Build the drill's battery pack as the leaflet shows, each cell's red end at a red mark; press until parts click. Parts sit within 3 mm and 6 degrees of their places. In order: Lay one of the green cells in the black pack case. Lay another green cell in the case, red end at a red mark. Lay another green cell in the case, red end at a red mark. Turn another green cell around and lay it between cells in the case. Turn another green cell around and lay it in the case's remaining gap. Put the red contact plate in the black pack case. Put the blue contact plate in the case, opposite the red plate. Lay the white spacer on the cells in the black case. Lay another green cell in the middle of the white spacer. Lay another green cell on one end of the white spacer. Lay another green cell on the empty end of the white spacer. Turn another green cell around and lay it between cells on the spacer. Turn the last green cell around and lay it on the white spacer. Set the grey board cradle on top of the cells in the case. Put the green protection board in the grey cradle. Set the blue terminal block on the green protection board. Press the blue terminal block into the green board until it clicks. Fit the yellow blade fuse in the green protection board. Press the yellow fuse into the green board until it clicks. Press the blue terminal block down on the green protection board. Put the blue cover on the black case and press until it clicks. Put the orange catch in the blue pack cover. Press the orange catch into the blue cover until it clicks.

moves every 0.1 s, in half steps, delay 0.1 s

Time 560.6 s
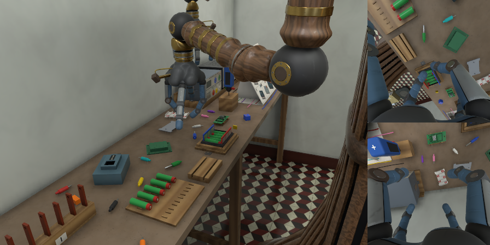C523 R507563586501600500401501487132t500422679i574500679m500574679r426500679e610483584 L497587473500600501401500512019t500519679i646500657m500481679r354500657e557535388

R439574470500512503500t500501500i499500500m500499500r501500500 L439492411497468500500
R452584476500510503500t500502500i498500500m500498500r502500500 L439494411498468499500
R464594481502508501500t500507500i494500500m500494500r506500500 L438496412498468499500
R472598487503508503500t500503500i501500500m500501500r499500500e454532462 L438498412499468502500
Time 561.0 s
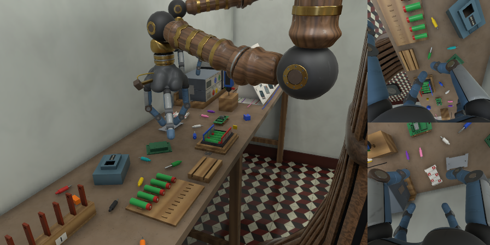C523 R493579579501600499400501495125t500425679i571500679m500570679r429500679e595489577 L483586453500600501401500488019t500519679i646500657m500481679r354500657e559535384

R479598491503508503500e458528463 L438498409499468502500
R486596491503508503500e462528461 L438500409499470502500
R492584494502506504500e465526463 L439500411499470502500
R497568497500504503500e471518469 L439502411498472499500
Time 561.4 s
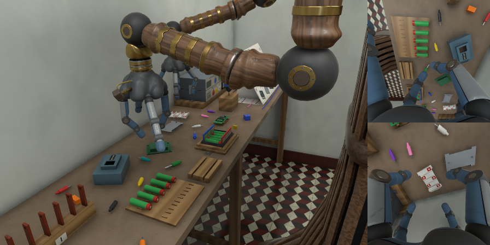C523 R487601577501600500400501502122t500429679i571500679m500570679r429500679e585496569 L469585434500600501407500464019t500519679i646500657m500481679r354500657e558535383

R500550500502504501500e477512478 L438502412498474499500
R501532498e483508486 L438504412499474502500
R501514498 L441506415499476502500
R503502500 L444508417499480502500
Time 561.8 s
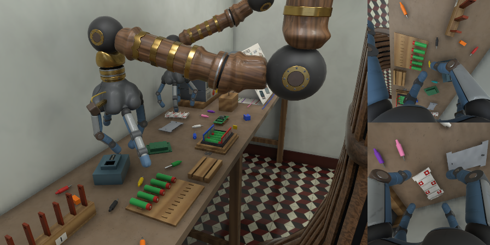C523 R486613576501600500400501504123t500429679i571500679m500571679r429500679e580499564 L455586415501600501416501445019t500519679i646500657m500481679r354500657e553535384

L451512428499484502500
L460514441499488502500
L472512459499492502500
L484512476
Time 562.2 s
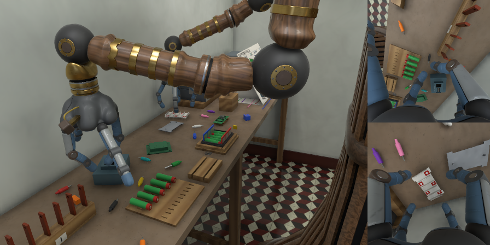C523 R486614576500600500400500504123t500429679i571500679m500571679r429500679e580499563 L444589399501600501424501435019t500519679i646500657m500481679r354500657e546534386

L493508489499498502500
hold
hold
hold
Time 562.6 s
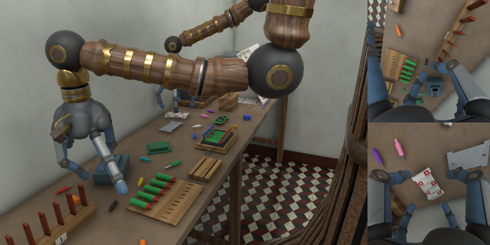C523 R486614576500600500400500504123t500429679i571500679m500571679r429500679e580499563 L441591396500600501426501433019t500519679i646500657m500481679r354500657e544534386

L501500498
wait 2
L503500500
R502498501
hold
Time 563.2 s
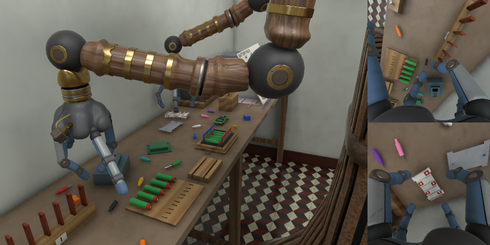C523 R486614576500600500400500504123t500429679i571500679m500571679r429500679e580499563 L441591396500600500426500433019t500519679i646500657m500481679r354500657e545534386

R501498498
hold
hold
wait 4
R500508500
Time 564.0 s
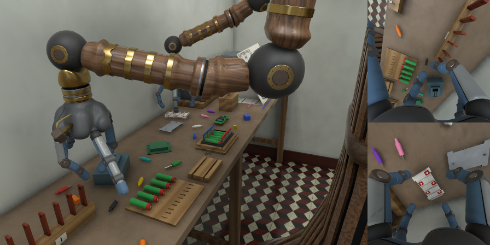C523 R486614577500600500400500504123t500429679i571500679m500571679r429500679e580499563 L441591396500600500426500433019t500519679i646500657m500481679r354500657e545534386

R499518502
R497528503
R497532503499502502500
R499530502
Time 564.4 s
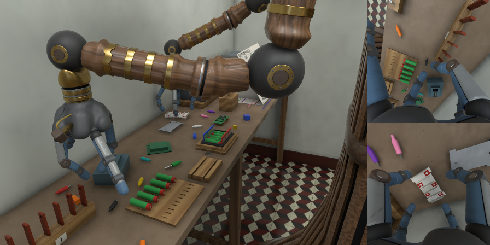C523 R485619577500600500400500504123t500429679i571500679m500571679r429500679e577500561 L441591396500600500426500433019t500519679i646500657m500481679r354500657e545534386

R502522501502500501500
R503514500
R501508498
hold
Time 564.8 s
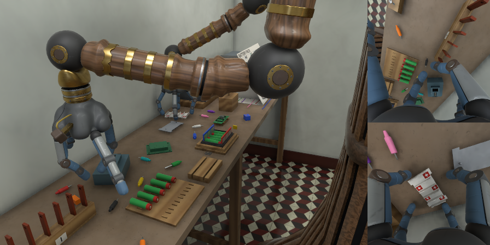C523 R485624578500600500400500505123t500429679i571500679m500571679r429500679e574501558 L441591396500600500426500433019t500519679i646500657m500481679r354500657e545534386

hold
Rt500503500i497500500m500497500r503500500
Rt500505500i495500500m500495500r505500500
Rt500505500
Rt500505500i495500500m500495500r505500500
Rt500505500i495500500m500495500r505500500
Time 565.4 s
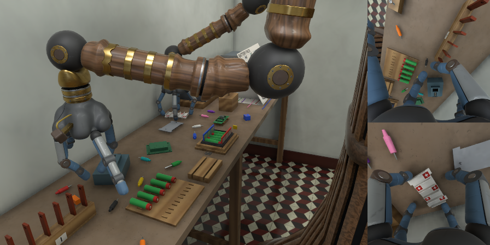C523 R485624578500600500400500505117t500432679i568500679m500568679r432500679e574501558 L441591396500600500426500433019t500519679i646500657m500481679r354500657e545534386

Rt500502500
Rt500505499i493500499m500492499r507500499
Rt500508499i489500498m500487498r511500498
hold
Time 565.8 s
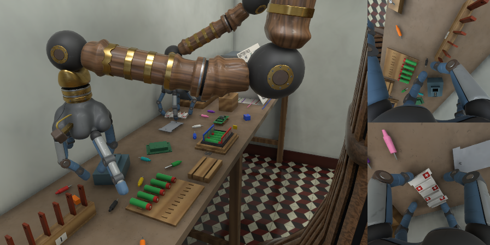C523 R485624578500600500400500505111t500435679i563500679m500565679r437500679e574501558 L441591396500600500426500433019t500519679i646500657m500481679r354500657e545534386

Rt500511499i491500499m500485498r509500499
Rt500509499i497500500m500488498r503500500
Rt500507499i501500501m500490499r498500501
Rt500505499i505500501m500492499r495500501
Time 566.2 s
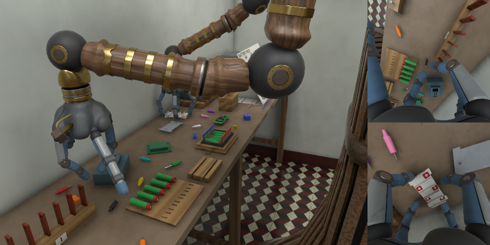C523 R485624578500600500400500505108t500436679i552500677m500564679r448500677e574501558 L441591396500600500426500433019t500519679i646500657m500481679r354500657e545534386

R501496498t500504499i506500501m500494499r494500501
R501484498i506500501m500495500r495500501
R503466497500498500500t500504500r496500501
R509436486500490500500t500503500m500496500e533486532
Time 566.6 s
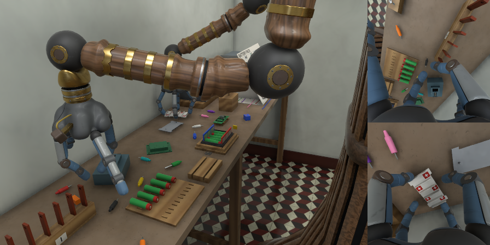C523 R485622578500600500400500505109t500436679i558500678m500565679r442500678e575501558 L441591396500600500426500433019t500519679i646500657m500481679r354500657e545534386

R519414471500482500500i502500500r498500500e551482542
R531418450500474500500r498500500e559490536
R540436427498468499500e555498525
R547454412498466499500m499495499r500500499e548502517
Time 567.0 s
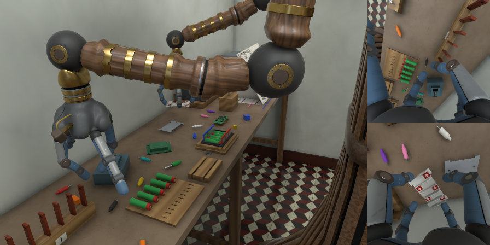C523 R490606570499600501401499489110t500436679i560500679m500565679r439500679e587499566 L441591396500600500426500433019t500519679i646500657m500481679r354500657e545534386

R551468407498464499500t500505499i497500499m499492498r503500499
R551480404498460499500t500506499i495500499m500490498r505500499
R550488402500458497500t500507499m500490499r505500500
R553494401498456496500r503500500e513496506
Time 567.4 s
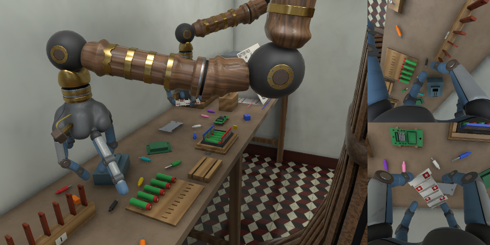C523 R500599550498600501408499461109t500436679i557500678m500564679r442500678e599500569 L441591396500600501426500433019t500519679i646500657m500481679r354500657e545534386

R552496403497456497500t500505499i501500500m500493499r499500500e509494508
R552500403498458499500m500494499r497500500e505498504
R553504401498460499500t500504500i503500501
R552506403498460499500t500503500i503500501m500495500r497500501
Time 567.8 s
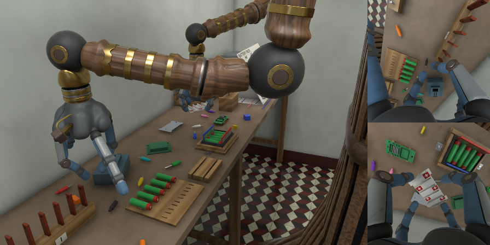C523 R511599529499600501425500434109t500436679i557500678m500565679r442500678e603499570 L441591396500600500426500433019t500519679i646500657m500481679r354500657e544534386

R551510404498462499500i503500501
R548516410500468497500m500496499
R545522418501474498500m500496499r499500500
R535528433500480500500i501500500r499500500
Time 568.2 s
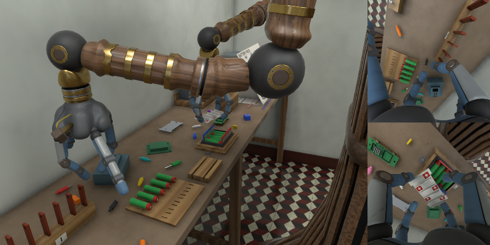C523 R522602509500600501445500416110t500436679i560500679m500565679r440500679e602500569 L441591396500600500426500433019t500519679i646500657m500481679r354500657e544534386

R525532454498486499500
R515528473498492499500i499500500m500494500r501500500
R507520488t500505499i498500499m500493499r502500499
R504508495i497500499m500492499r503500499
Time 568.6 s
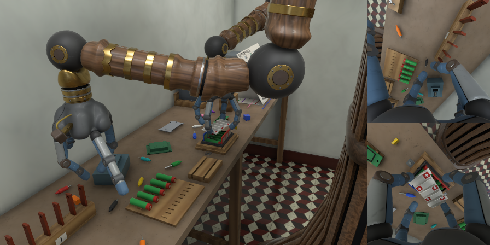C523 R527609500500600500453500412109t500436679i560500679m500565679r440500679e599503566 L441591396500600500426500433019t500519679i646500657m500481679r354500657e544534386

Ri498500500m500493499r502500500
R503498500500498500500t500504499i501500500m500494499r500500501
Rm500495499r498500500
Rt500503499i502500500r498500500
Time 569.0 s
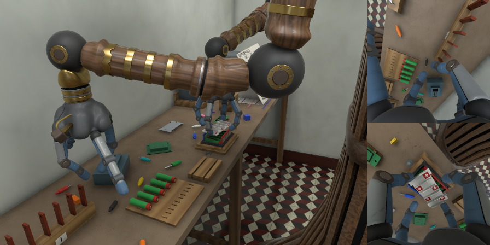C523 R527609499500600500454500411109t500436679i559500678m500565679r441500679e599504565 L441591396500600500426500433019t500519679i646500657m500481679r354500657e544534386

Rt500503500m500496500r498500500
Rt500504500i499500500m500493499r501500500
Rt500507499i495500499m500489498r506500499
Rt500509499i493500499m500487498r507500499
Rt500507499i496500500m500490499r504500500
R500500500t500506499i501500500m500492499r499500500
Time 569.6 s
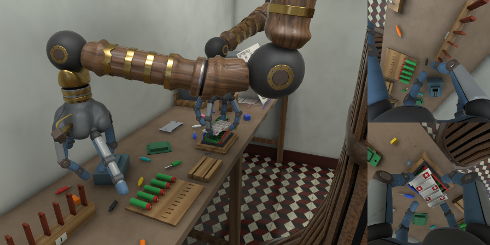C523 R527609499500600500454500411108t500436679i556500678m500564679r444500678e599504565 L441591396500600500426500433019t500519679i646500657m500481679r354500657e544534386

R500502500500492500500t500504500i504500501m500493500r496500501
R501506498500480500500i504500501m500494500
R500508500500474500500t500503500i504500501m500495500r496500501
R500510500500472500500r497500500
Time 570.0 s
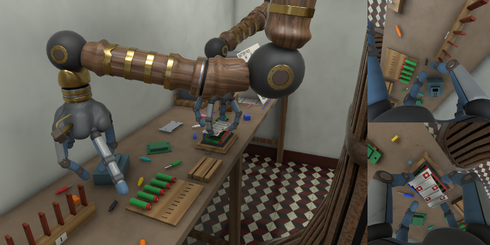C523 R527610499500600500461500408109t500436679i558500678m500565679r443500678e597503566 L441591396500600500426500433019t500519679i646500657m500481679r354500657e544534386

R501516498500482500500i502500500m500495499
R501520498500494500500t500503499m500496499r498500500
R503520500i501500500
R503520500i501500500
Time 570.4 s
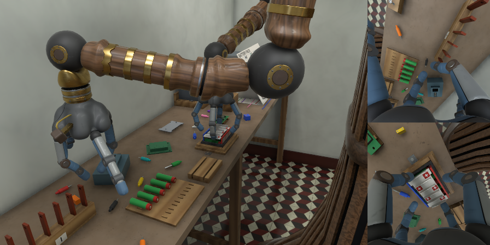C523 R526614500500600500473500404109t500436679i560500679m500565679r440500679e594501566 L441591396500600500426500433019t500519679i646500657m500481679r354500657e544534386

R501516498t500504500i499500500m500493500r501500500
R501510498t500506499i495500499m500490499r505500499
Rt500508499i494500499m500489499r506500499
Rt500507499i496500499m500491499
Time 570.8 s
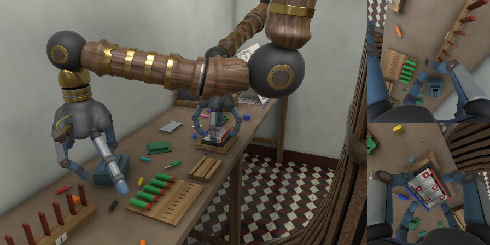C523 R527618500500600500473500404109t500436679i559500679m500564679r440500679e594502565 L441591396500600500426500433019t500519679i646500657m500481679r354500657e544534386

R501500498t500506499i501500500m500493499r501500500
Rt500505499m500494499r497500500
Ri504500501m500495500
Rt500504500m500496500r496500501
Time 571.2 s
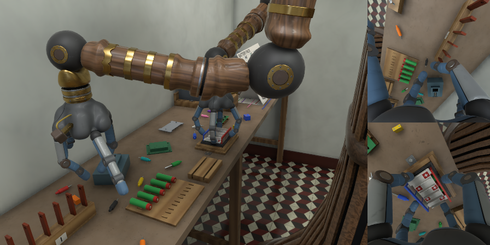C523 R527618500500600500473500404109t500436679i557500678m500564679r444500678e594503565 L441591396500600500426500433019t500519679i646500657m500481679r354500657e544534386

Rt500503500m500497500
Rt500501500i499500500m500498500r501500500
Rt500500499m500500499
Rt500499500i500500499m500501500r501500499
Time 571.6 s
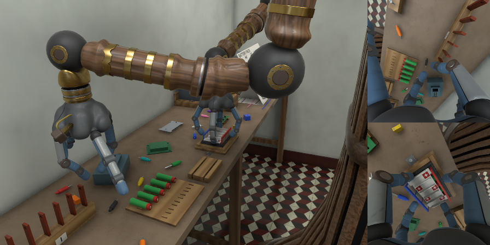C523 R527618499500600500473500404110t500435679i559500679m500564679r441500678e594503565 L441591396500600500426500433019t500519679i646500657m500481679r354500657e544534386

Rt500498500i501500500m500502500r499500500
Rt500498500i503500500m500503500r497500500
Rt500495500i507500500m500505500r493500500
Rt500495500i510500500r489500500
Rt500497500r491500501
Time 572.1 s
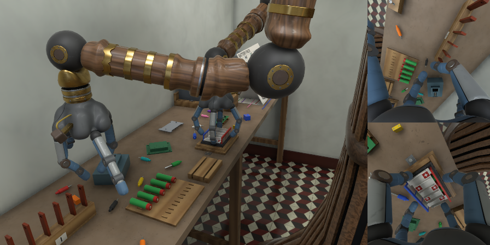C523 R527618499500600500473500404115t500432679i560500678m500566679r440500678e594503565 L441591396500600500426500433019t500519679i646500657m500481679r354500657e544534386

Rt500500499i506500501r494500501
Rt500501500
hold
Rr499500500
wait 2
R503486500 L511500509500494500500t500505500m500495500
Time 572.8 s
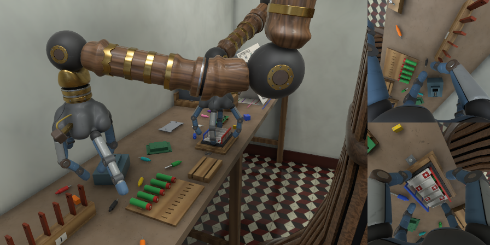C523 R527618499500600500473500404121t500430679i570500679m500570679r430500679e594503565 L441591396500600500426500433019t500519679i646500657m500481679r354500657e544534386

R503468500 L522502521500484500500t500511500m500490500
R502442501 L539508538500464500500t500515500m500485500
R502422501500504500500 L554516550500444500500t500517500m500482501
R505412504500508500500 L558522553500432500500t500516500m500483501
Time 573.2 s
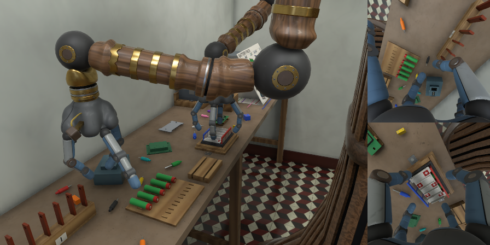C523 R527611499500600500473500404121t500430679i570500679m500570679r430500679e594500568 L446592401500600500436500423037t500529679i646500657m500473678r354500657e548534385

R508412506500510500500 L554524550500426500500
R510410513500510500500 L550524546501424498500
R513410519498512499500 L545524545501424498500
R517414527500514497500 L547524544501422498500e527498502
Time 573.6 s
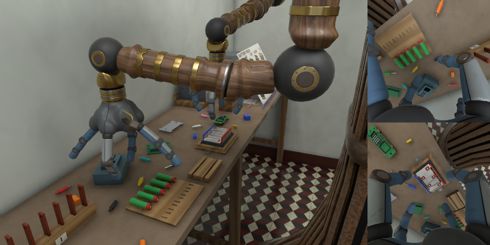C523 R528591501499600500467500406121t500430679i570500679m500570679r430500679e597494574 L457597412500600500486500401069t500545679i646500657m500456679r354500657e557535382

R522418536501514498500 L548526545502422501500e532498508
R528422544500514500500 L548526545502420501500e530500507
R537430556500516500500 L551528548501422498500
R542436566500518497500 L551530548501424498500
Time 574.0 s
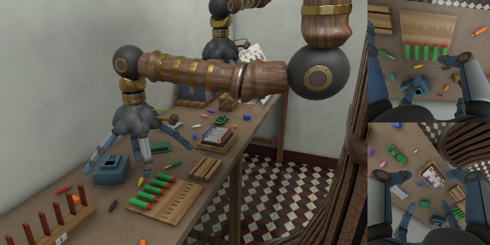C523 R531575508499600500458500409121t500430679i570500679m500570679r430500679e606486581 L466603421500600500538500407070t500545679i646500657m500456679r354500657e564535383

R547446575500520497500 L547528544502436501500
R550456583500522500500 L540526536502450501500
R554466586500522500500e602456515 L530522527501466498500
R555472587501520498500e600458508 L520516519501478498500
